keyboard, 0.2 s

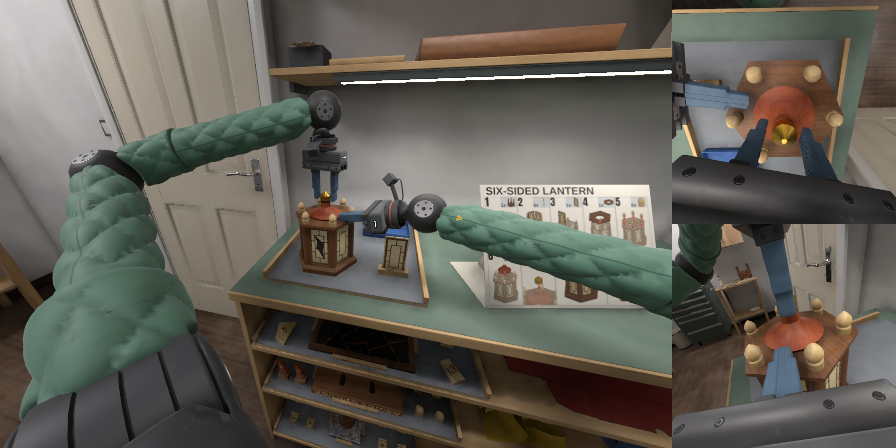R 22 243 552, -87 23 44, 45 0 89, 0. L -30 197 596, 0 100 0, -88 0 47, 41. Base. Camera 420, 0 43 90, 100 0 0

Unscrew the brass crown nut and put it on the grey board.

L> x40
